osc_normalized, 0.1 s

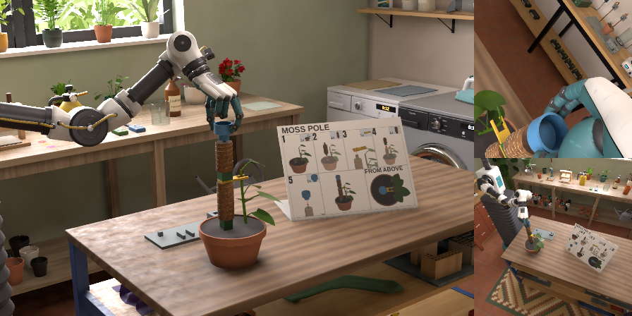R 569 -497 1230, 0 -1 -100, 34 -94 1, 41, tips 15 17 124, 24 73 126, 7 74 125, -10 41 57, -21 40 52. Base. Camera -529 -1811 1636, 63 73 -28, 75 -66 -2

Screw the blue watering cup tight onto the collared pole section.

[-0.004, -0.001, -0.001, -0.004, 0.001, -0.228, 0.45, 0.000, 0.000, 0.000, 0.000, 0.000, 0.000, 0.000, 0.000, 0.000, 0.000, 0.000, 0.000, 0.000, 0.000, 0.000, 0.000, 0.000, 0.000]
